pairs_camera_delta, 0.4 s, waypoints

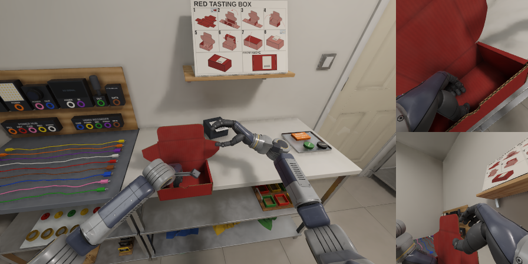R 69 16 598, -96 28 7, -28 -96 4, 44, tips 15 17 124, 21 76 125, 4 77 126, -12 77 121, -27 79 110. L -80 217 660, 8 80 59, -1 59 -80, 27, tips 15 -25 123, 21 -67 125, 4 -67 124, -13 -70 122, -28 -72 109. Base. Head -7 36. Camera 1397, 0 -81 -58

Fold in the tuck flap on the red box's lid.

R: position x=-51 y=-2 z=+20 rotation rx=-7.0 ry=+0.1 rz=+3.5 grip=+1 thumb thumb_x=+0 thumb_y=+0 thumb_z=+0 index index_x=+0 index_y=+1 index_z=+0 middle middle_x=+0 middle_y=+0 middle_z=+0 little little_x=+0 little_y=+0 little_z=+0 | L: position x=+0 y=+13 z=+9 rotation rx=+0.0 ry=-0.1 rz=+0.0 grip=-4 thumb thumb_x=+1 thumb_y=-5 thumb_z=+0 index index_x=+0 index_y=-1 index_z=+0 middle middle_x=+0 middle_y=-1 middle_z=+1 ring ring_x=+0 ring_y=+0 ring_z=+0 little little_x=+0 little_y=+0 little_z=+0 | base forward=+0 left=+0 turn_left=+0.0
